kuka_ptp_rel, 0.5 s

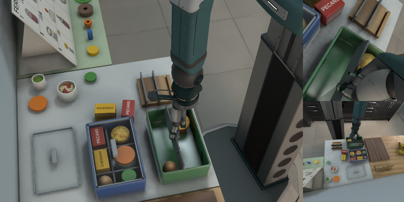R joints -23 66 116 1 137, 399 156 75, 21 53 -82, -36 -74 -57, 0, tips 36 47 120, 21 45 120, 6 38 69. Torso joints 942. Camera 725 746 1076, -24 -57 -78, -93 38 0

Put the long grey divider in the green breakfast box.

PTP_REL {A1 0.18, A2 2.34, A3 -1.97, A4 -0.34, A5 0.06}
